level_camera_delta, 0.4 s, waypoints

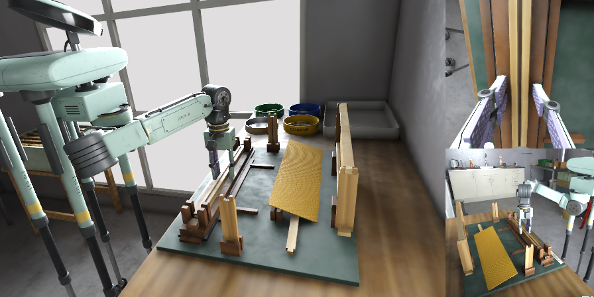R -43 453 829, 0 100 0, 95 0 -32, 38. Base. Camera 514, -4 41 91, 99 10 0

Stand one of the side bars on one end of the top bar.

R500446493500504499491 B500500500
